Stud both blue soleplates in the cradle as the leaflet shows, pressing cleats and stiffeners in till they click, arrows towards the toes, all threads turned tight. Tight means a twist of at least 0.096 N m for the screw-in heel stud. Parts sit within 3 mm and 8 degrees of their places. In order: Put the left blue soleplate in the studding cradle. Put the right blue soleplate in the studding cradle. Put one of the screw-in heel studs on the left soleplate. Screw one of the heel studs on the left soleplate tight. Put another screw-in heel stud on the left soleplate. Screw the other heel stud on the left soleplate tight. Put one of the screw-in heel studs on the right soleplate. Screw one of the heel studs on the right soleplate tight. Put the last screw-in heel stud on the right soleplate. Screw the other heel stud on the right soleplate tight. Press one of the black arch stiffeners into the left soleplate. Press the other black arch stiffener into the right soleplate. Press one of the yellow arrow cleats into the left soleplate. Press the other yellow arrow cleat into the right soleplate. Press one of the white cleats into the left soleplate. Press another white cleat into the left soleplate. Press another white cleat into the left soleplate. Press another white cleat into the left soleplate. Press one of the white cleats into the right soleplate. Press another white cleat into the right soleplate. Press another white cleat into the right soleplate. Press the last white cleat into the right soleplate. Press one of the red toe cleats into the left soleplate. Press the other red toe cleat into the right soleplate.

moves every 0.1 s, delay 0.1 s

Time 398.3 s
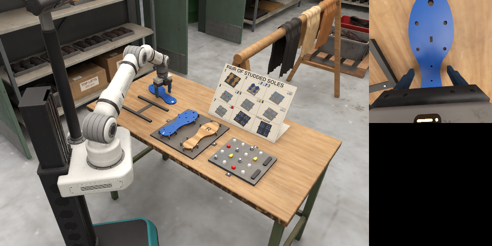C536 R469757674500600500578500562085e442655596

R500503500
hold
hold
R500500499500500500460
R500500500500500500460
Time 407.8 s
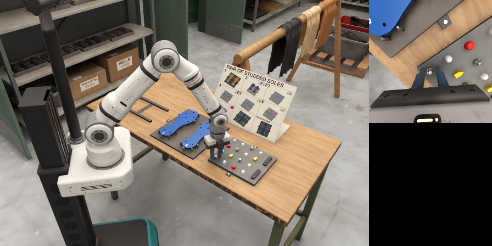C536 R537754526500600500594500533028e482620518

hold
R500500500500500500472
hold
hold
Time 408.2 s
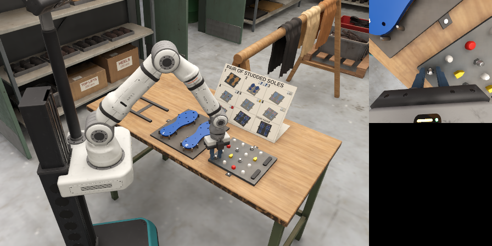C536 R537754526500600500594500533024e482620518

hold
hold
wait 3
R500495500
R500490500500498500500
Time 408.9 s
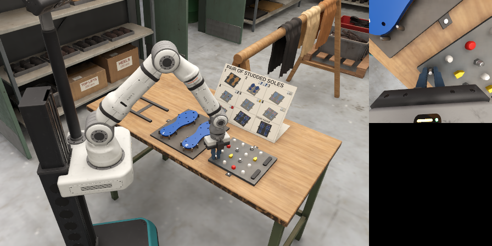C536 R537754526500600500594500533016e482619518

R499480501500491500500
R497473502500482500500
R488467509500473500500
R476467518500466500500
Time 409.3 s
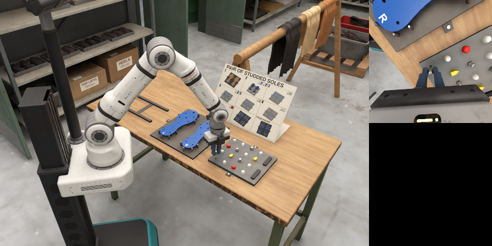C536 R535744527500600500585500553016e476614518

R461476530500463500500
R451487539500462500500
R445495543500462501500
R444497543500462501500
